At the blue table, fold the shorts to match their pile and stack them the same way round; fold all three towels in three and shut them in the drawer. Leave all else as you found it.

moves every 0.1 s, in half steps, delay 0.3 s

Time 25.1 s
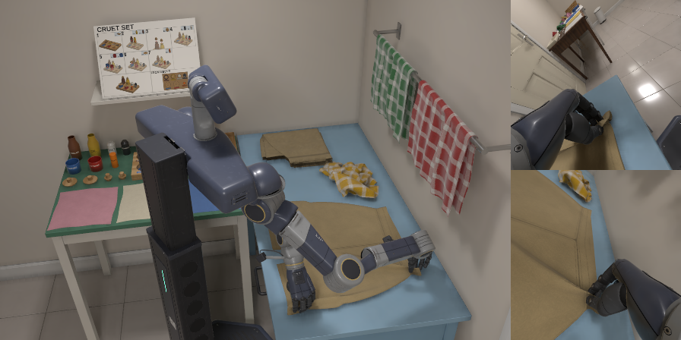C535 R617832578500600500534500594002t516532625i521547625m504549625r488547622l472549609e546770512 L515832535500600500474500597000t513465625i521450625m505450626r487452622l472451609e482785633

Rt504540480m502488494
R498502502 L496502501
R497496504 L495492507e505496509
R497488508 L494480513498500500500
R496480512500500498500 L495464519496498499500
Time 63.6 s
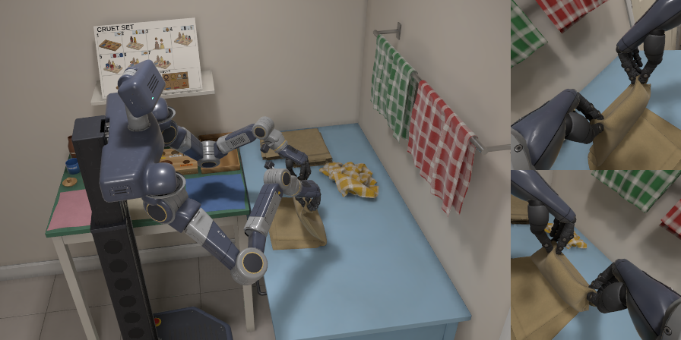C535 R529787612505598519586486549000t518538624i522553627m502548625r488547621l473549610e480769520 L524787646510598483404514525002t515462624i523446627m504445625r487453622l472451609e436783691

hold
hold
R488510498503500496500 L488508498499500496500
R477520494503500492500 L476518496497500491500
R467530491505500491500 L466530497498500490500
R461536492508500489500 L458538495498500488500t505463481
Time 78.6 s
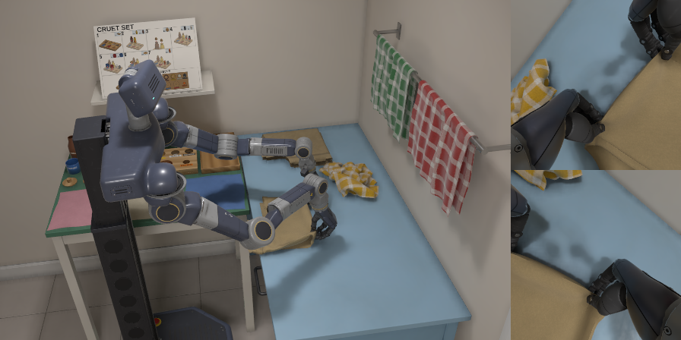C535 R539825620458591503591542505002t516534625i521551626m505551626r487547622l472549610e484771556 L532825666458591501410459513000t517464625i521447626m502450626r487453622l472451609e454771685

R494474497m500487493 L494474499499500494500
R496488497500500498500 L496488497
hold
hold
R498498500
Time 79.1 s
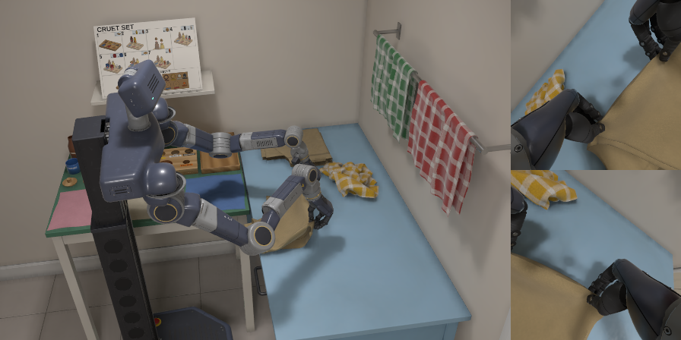C535 R537813619469595504595531506002t516534624i521551626m506551626r487547622l472549610e485771551 L530813666469595500406469514000t517464625i521447626m502450626r487453622l472451609e449773690

L498498500
hold
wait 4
R498496498e506502503 Le504502503
Re508506503 L498496498e506508503
Re508512503 Le508512503
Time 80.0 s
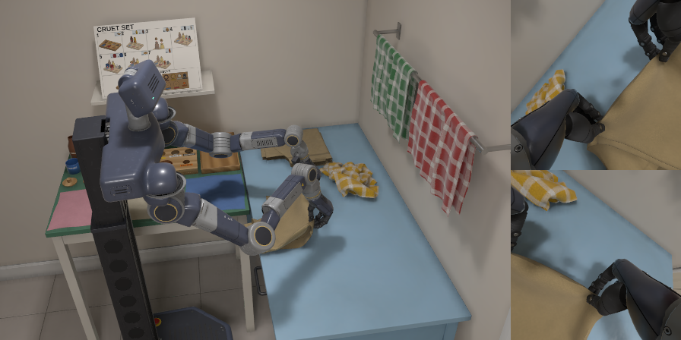C535 R537813620469595504595531506002t517534624i521551626m508551626r487547622l472549610e485771551 L531813666468595500406469514000t517464625i521447626m502450626r487453622l472451609e449772690

Re510514504 Le510514504
Re509516505 Le510518504
Re509518505 L498496500e510520504
Re511520506 Le512520504
Re511520506 Le512522504
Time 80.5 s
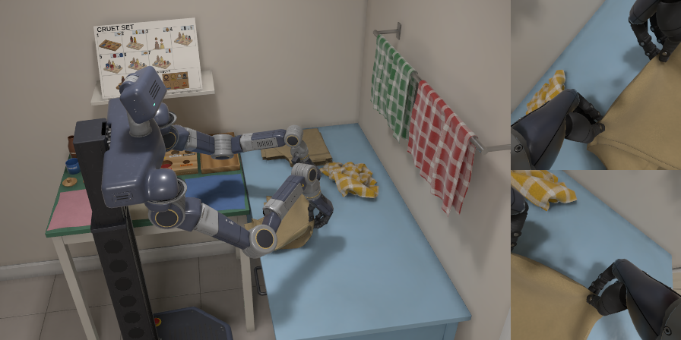C535 R537813620469595504595531505002t517534624i521551626m508551626r487547622l472549610e486774551 L531813665468595500406469514000t517464625i521447626m502450626r487453622l472451609e450775691

Re511520508 Le512520502
Re509518507 Le512520502
Re509518507 Le512518502
Re509518507 L498498498e512518502
Re509516507 Le512518502
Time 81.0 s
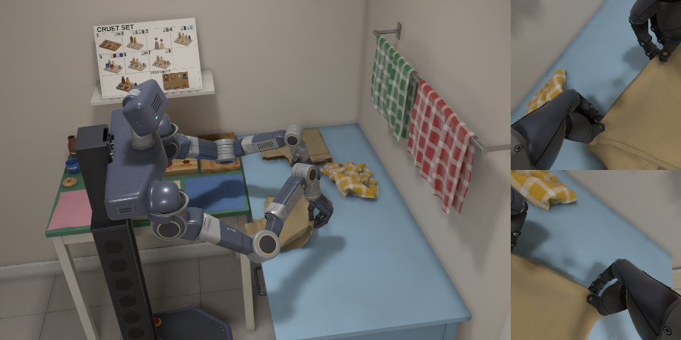C535 R537812620469595504595531505002t517534624i521551626m508551626r487547622l472549610e489780551 L531812666469595500406469514000t517464625i521447626m502450626r487453622l472451609e452781692

Re507512507 Le510514502
R498500500e505510507 Le508510501
Re505508505 Le506508499
R498500498 L498500500
hold
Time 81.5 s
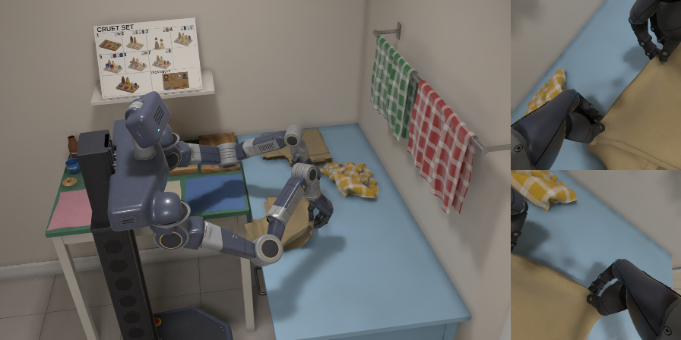C535 R537812620469595504595531505002t517534624i521551626m508551626r487547622l472549610e491785552 L531812665469595500406469514000t517464625i521447626m502450626r487453622l472451609e455786693

hold
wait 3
R499500496 L499500496
R499498492 L499500492 B500501502
R498498488 L502498488500502498500 B501501504
R498498486500502500500 L502498486 B501502505
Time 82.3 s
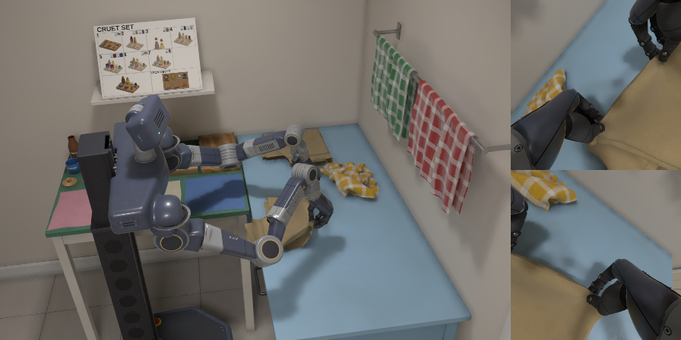C535 R537813620469595504595531506002t517534624i521551626m508551626r487547622l472549610e491786553 L531813666468595500406469514000t517464625i521447626m502450626r487453622l472451609e455788693

R499500480 L503498480500502500500 B501503506
R498498475500504500500 L504498476500504500500 B502503508
R498498471 L504498472500504500500 B502503510
R501498466500504500500 L507498469500504500500 B502504511
R500498462498506500500 L508498465500506500500 B502505512
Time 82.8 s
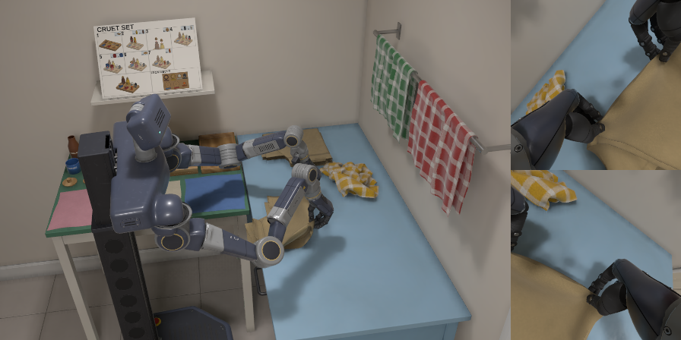C535 R537813619469595504595531506002t517534624i521551626m508551626r487547622l472549610e492787553 L531813665469595500406469514000t517464625i521447626m502450626r487453622l472451609e455788694

R498498459498506500500 L508498461500506500500 B503506514
R499500457500506500500 L509500457500506500500 B503506516
R499500453500506500500 L511500455500506498500 B503506516
R500498449500506500500 L512498451500506498500 B503506517
R500498445500508500500 L510496447500508500500 B504507519
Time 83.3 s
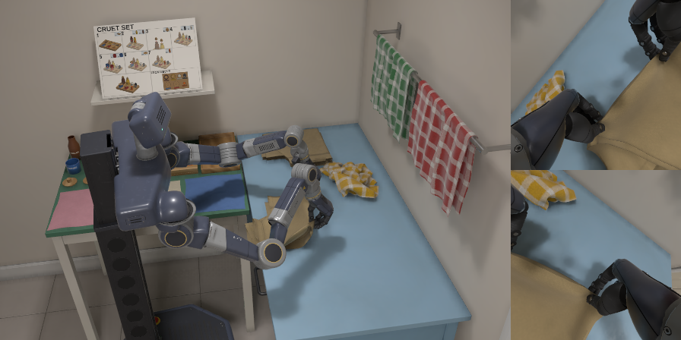C535 R537813619469595503595531505002t517534624i521551626m508551626r487547622l472549610e494790553 L531813665468595500406469514000t517464625i521447626m502450626r487453622l472451609e456786695

R499498443500508500500e494510461 L511498445500508500500 B504508520
R499500441500508500500e492510458 L513500443498508500500e522488473 B504508520
R499498439500508502500e490512460 L513498441498508500500 B504508521
R500496437500508500500e488512462 L514498439500508498500 B504508522
R500498435498508500500e486514459 L512498437500510498500 B504508523
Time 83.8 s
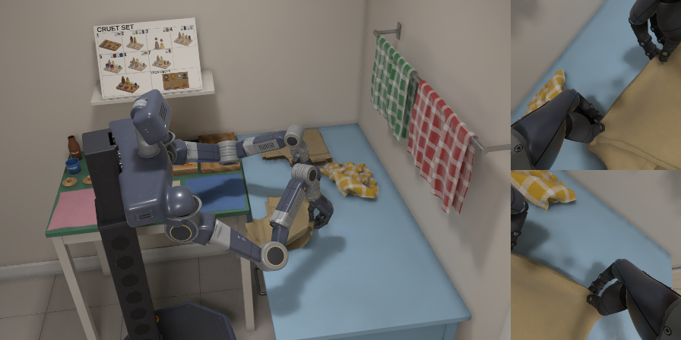C535 R537813619469595504595530505002t517534624i521551626m508551626r487547622l472549610e496794555 L531813665469595500406469514000t517464625i521447626m502450626r487453622l472451609e455785696

R498500433498508500500e486512459 L512498437500510500500 B504509523
R500498433500510500500e484512459 L514498435500510500500 B505509523
R500498433500510500500e484512459 L514498435500510500500 B505509524
R500498433500510502500 L514498433500508500500 B504509524
R498498433500508502500 L514500433500508498500 B504509524
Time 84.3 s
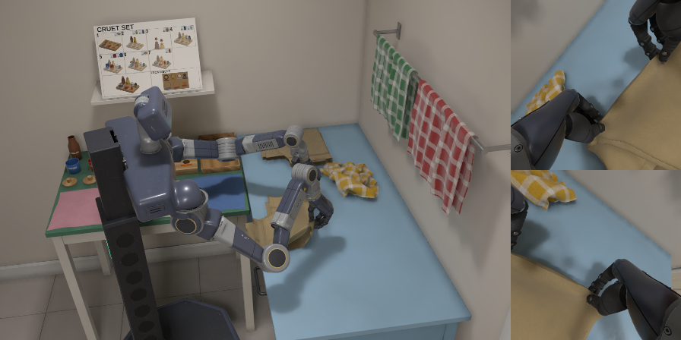C535 R537813619469595503595530506002t517534624i521551626m508551626r487547622l472549610e497798557 L531813665469595500406469515000t517464625i521447626m502450626r487453622l472451609e454781698

R497498431498508500500 L514498433500510498500 B505509524
R498498433498510500500 L514498435500510500500 B505509524
R500498435500510500500 L514498435498510500500 B504509524
R500498435500508500500 L514498437498510498500 B504509523
R498498435500508500500e480508460 L512496437500508498500 B505509523
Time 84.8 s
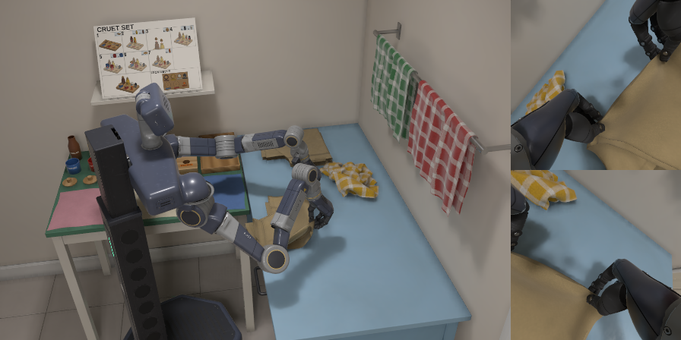C535 R537813619469595503595531506002t517534624i521551626m508551626r487547622l472549610e497802560 L531813665469595500406469514000t517464625i521447626m502450626r487453622l472451609e453779697

R498498437500510500500e480506462 L512498439500508500500 B505509522
R499498439498510500500e479506466 L513500441500508500500 B504508522
R501498441498508500500 L513498443500508498500 B503508521
R499498443500506500500 L511496445500508498500 B504508520
R498498447500506500500 L508498449500508500500 B504507519
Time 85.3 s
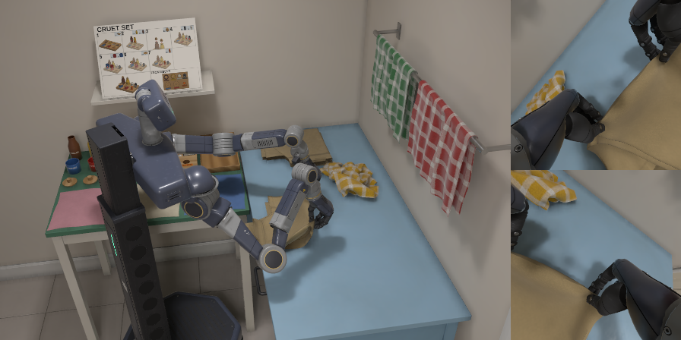C535 R537813619469595504595531506002t517534624i521551626m508551626r487547622l472549610e495805565 L531813665468595499406469514000t517464625i521447626m502450626r487453622l472451609e451775695

R500498451500508500500e484504471 L509498453500508500500 B503506518
R500498451500508500500e485500469 L511498455500506498500 B503506517
R497496453500506500500e484500471 L507496455500506498500 B503506516
R498498461498504500500e486500475 L506498460500506498500 B503506515
R499498465498504500500e487502480 L505500466500504500500 B503505513
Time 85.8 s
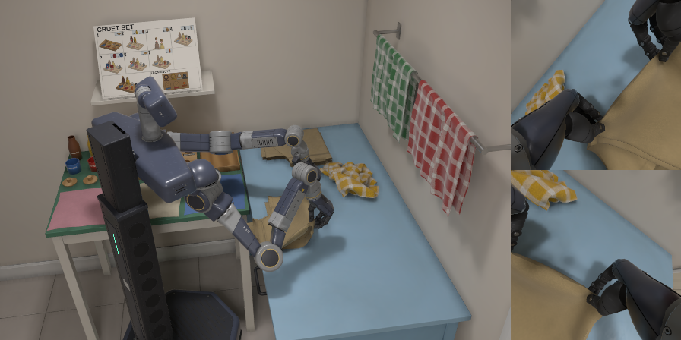C535 R537813619469595504595531506002t517534624i521551626m508551626r487547622l472549610e493807569 L531813665468595500406469514000t517464625i521447626m502450626r487453622l472451609e449770691

R499498467500504500500e489502482 L505498468500504500500 B502505511
R499498469500504500500e490502484 L505498470500504498500 B502504510
R498498473500504500500e492502487 L502496476500504498500 B502503509
R499496480500504500500e494500489 L503496482 B501503508
R498498486e493500491 L500500484500502500500 B501502506
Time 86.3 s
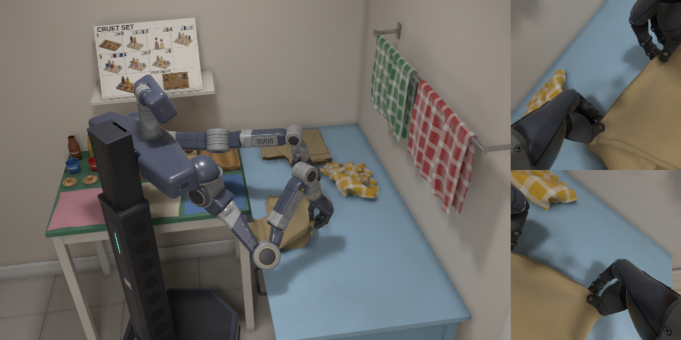C535 R537813619469595503595531506002t517534624i521551626m508551626r487547622l472549610e491807571 L531813665468595499406469514000t517464625i521447626m502450626r487453622l472451609e447765687

R496498489 L496498489 B501501504
R497498491 L495498493 B501501503
hold
hold
hold
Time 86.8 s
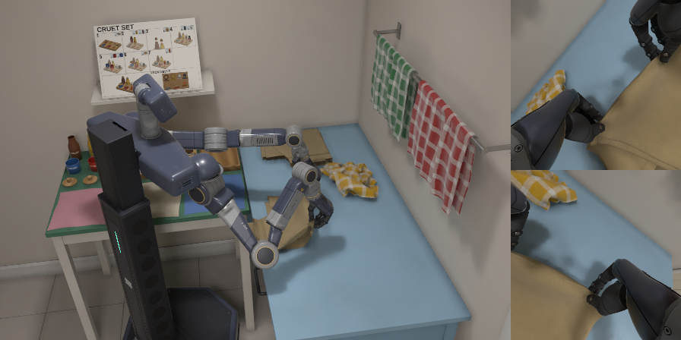C535 R537813619469595503595531506002t517534624i521551626m508551626r487547622l472549610e490807572 L531813665469595499406469514000t517464625i521447626m502450626r487453622l472451609e446761682

R498498500
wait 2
R496482499501500496500e505488491 L494482501499500496500
R494462499502500490500e511474480 L494462501500500490500
R492444501500500486500e518462474 L491446503498500486500
R492434499500502484500e520454473 L490434500497502483500
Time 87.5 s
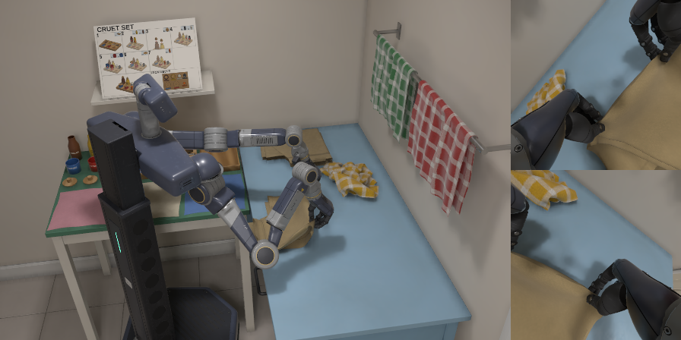C535 R537813620469595503595531506002t517534624i521551626m508551626r487547622l472549610e490807572 L531813666469595499406469513000t517464625i521447626m502450626r487453622l472451609e446761683

R494430499501502482500e520450473 L492430499497502483500
R494430499503500482500e518448474 L494430499497500483500
R498430500503496482500e517440470 L494428499497496483500
R502428500501492482500e514428464 L492428499497492483500
R508428501499490482500e510420465 L492428499497490483500
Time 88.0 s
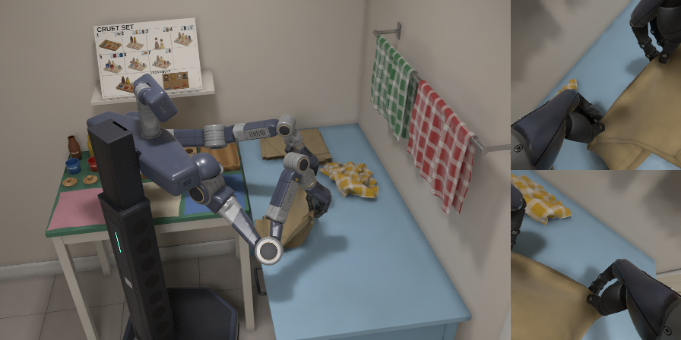C535 R537798620482598504598518506002t517534624i521551626m509551626r487547622l472549610e495797566 L531798665482598498403482515000t517463625i521447626m502450626r487453622l472451609e444765696

R514430502499488484500e505420468 L492430501497490483500
R518436503500488484500e497424469 L492436499497488483500
R521442505500486484500e490428470 L492442499496486485500
R525446506498482486500e493440481 L492446497496484487500
R529452507498480488500e501464496 L491452495498480490500
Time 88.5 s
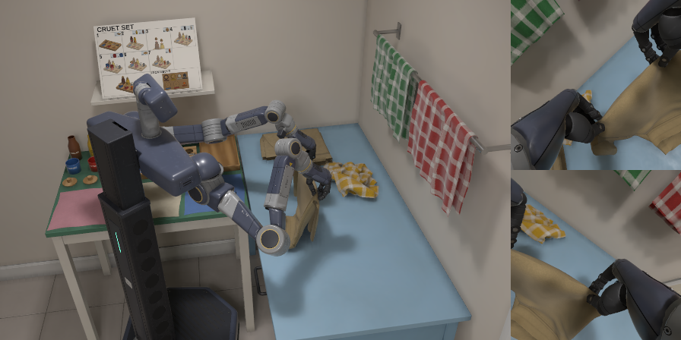C535 R539779620498600503599502513002t517534624i521551626m509551626r487547622l472549610e498777556 L530779665498600494400499508000t517463625i521447626m502450626r487453622l472451609e442763703

R535458510498478488500e506482503 L493458493498476490500
R541464512498476488500t503538481 L494464489496476489500
R541470512498476490500 L494472489497476491500
R538476514498476490500 L496476487497476491500
R536482516497476491500 L496482487497474493500
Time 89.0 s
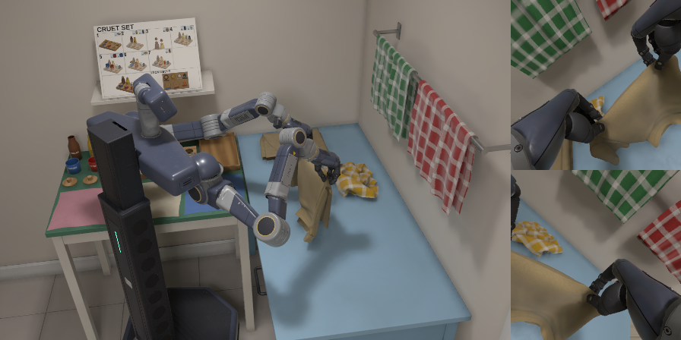C535 R550765622511599502594489532002t517534624i521551626m509551627r487547622l472549610e498763553 L529765664513599492401512488000t517463625i521447627m502450626r487453622l472451609e442759704

R536486516497476493500 L496488485497474495500
R536490518497476493500e520510527 L499490484496474497500
R533492519495476493500e520508527 L499492484496474497500
R533494521495474493500e517500523 L499494482497474495500
R531496521497474493500 L499496482497474495500
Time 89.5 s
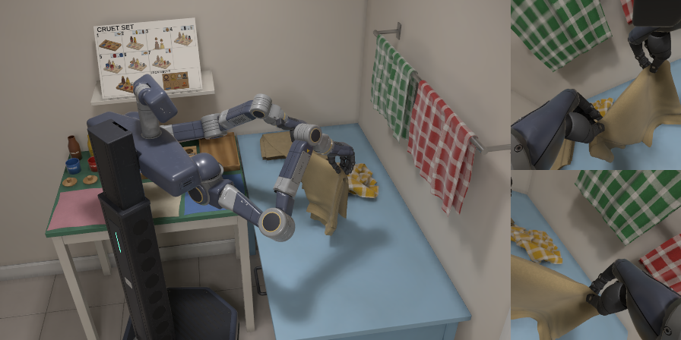C535 R562760626518598502583484554002t518535624i521552626m509551627r487547622l472549610e502763559 L530760660521598492408517464000t517463625i521447627m501450626r487453622l472451609e444755698

R531496521497476493500 L501496480497474495500
R529496523495476493500 L503496478496476497500
R529496525495476493500 L505498479496476497500
R527498524497476493500 L505498479497476495500
R520498517497482495500 L505498483498480498500
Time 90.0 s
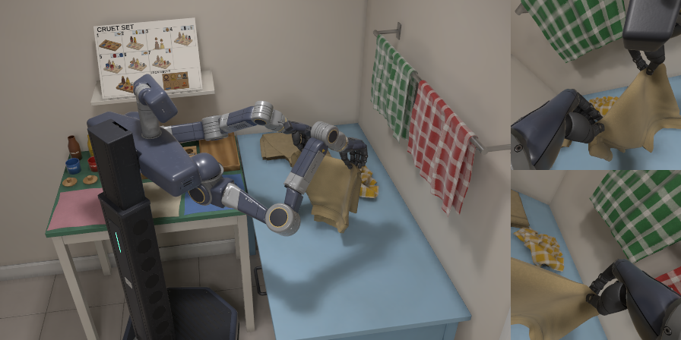C535 R571759632522598503568482571002t519535624i521552626m509551626r487547622l472549610e506763564 L531759655525597494419518444000t516463625i521447627m501450626r487453622l472451609e445753690

R510498512498488498500 L502496488498486498500
R503496507500494498500 L497496493
R497496504500498498500
L496498501
R498498500
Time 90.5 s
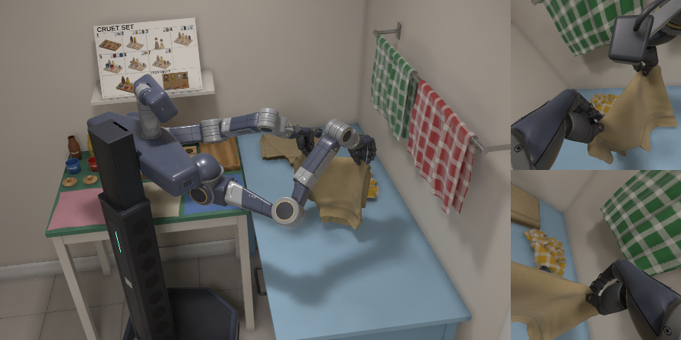C535 R578759637525597504553483583002t519535624i521552626m508551626r487547622l472549610e510762570 L533759650528596497432517429000t516463625i521446627m501450626r487453622l472451609e445749678

hold
L496498499500498500500
hold
hold
hold
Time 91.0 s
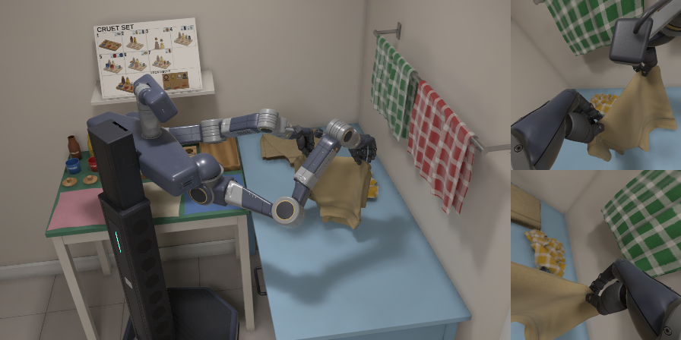C535 R578759637525597505552482584002t519535624i521552626m508551626r487547622l472549610e510762571 L533759650528596497432518428000t516463625i521446627m501450626r487453622l472451609e445749678

hold
hold
hold
hold
hold
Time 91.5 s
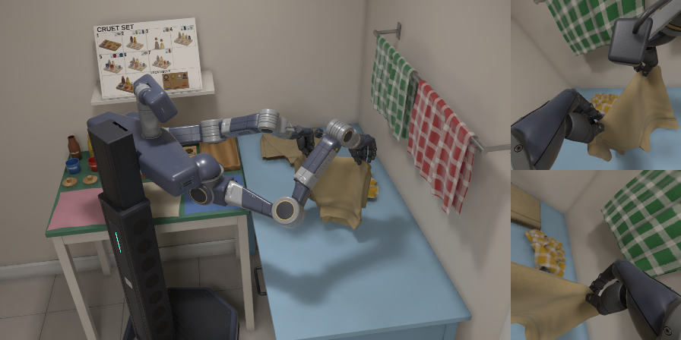C535 R578759637525597505552482584002t519535624i521552626m508551626r487547622l472549610e510762571 L534759650528596497433517428000t516463625i521446627m501450626r487453622l472451609e445749677

hold
hold
hold
hold
hold
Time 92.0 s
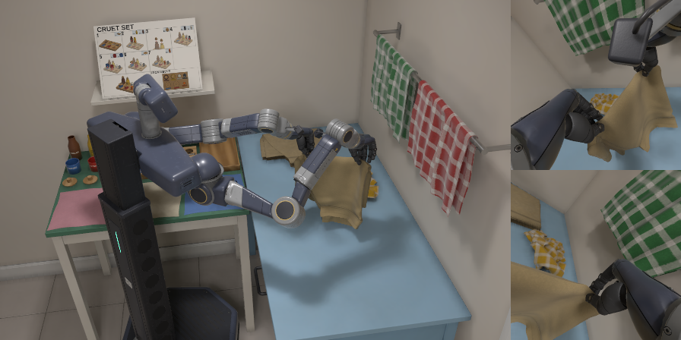C535 R578759637525597505552482584002t519535624i521552626m508551626r487547622l472549610e510762571 L534759650528596497433517428000t516463625i521447627m501450626r487453622l472451609e445748677

hold
hold
hold
hold
Le499508494
Le500520484
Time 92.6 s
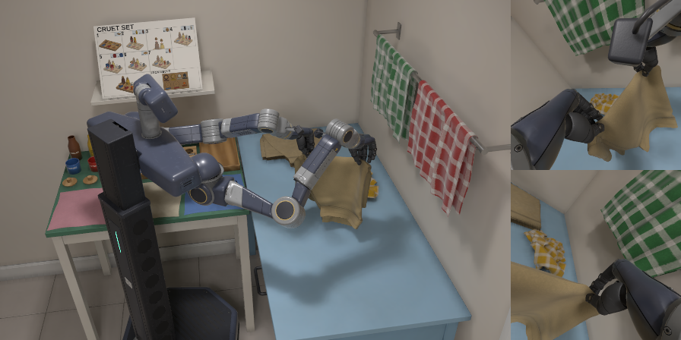C535 R578759637525597505552482584002t519535624i521552626m508551626r487547622l472549610e510762571 L534759650528596497433517428000t516463625i521447627m501450626r487453622l472451609e445749677

Le499526478
Le499522478
Le498522475
Le498522475
Le496520471
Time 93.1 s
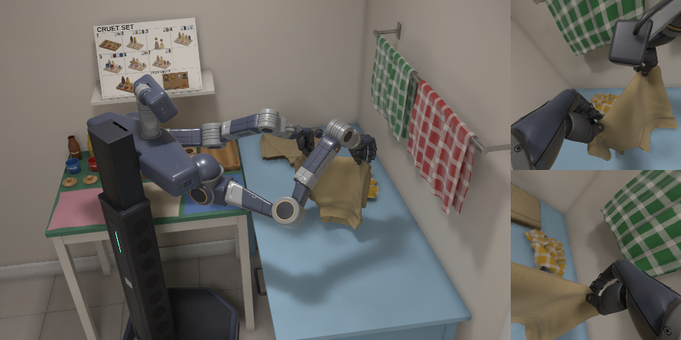C535 R578759637525597505552482584002t519535624i521552626m508551626r487547622l472549610e510762571 L534759650528596497433517428000t516463625i521447627m501450626r487453622l472451609e445753673

hold
R496498499
hold
hold
hold
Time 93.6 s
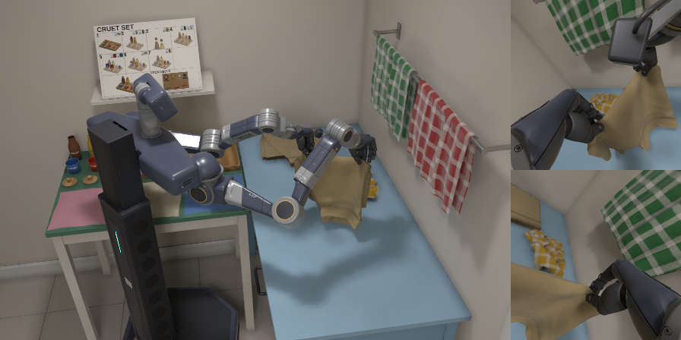C535 R578759637525597505552482583002t519535624i521552626m508551626r487547622l472549610e510762571 L533759650528596497433517428000t516463625i521447627m501450626r487453622l472451609e445757669

B502502506
B506505519
B510510534
B515514548
B518517559
